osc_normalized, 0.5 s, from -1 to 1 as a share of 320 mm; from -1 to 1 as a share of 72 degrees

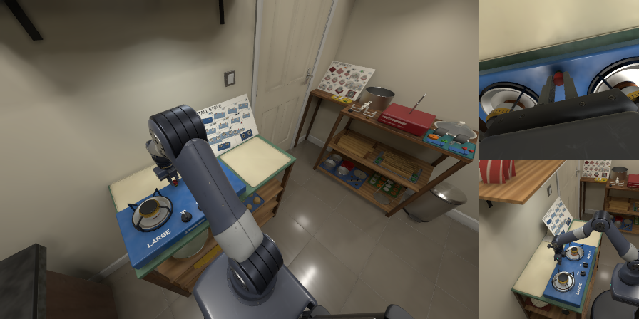R 572 37 99, 0 0 -100, 10 -99 0, 19. Base. Camera 4 101 729, 54 -46 -71, -64 -76 0

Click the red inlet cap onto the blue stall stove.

[-0.003, 0.001, -0.030, 0.000, 0.000, 0.000, 0.84, 0.000, 0.000, 0.000]
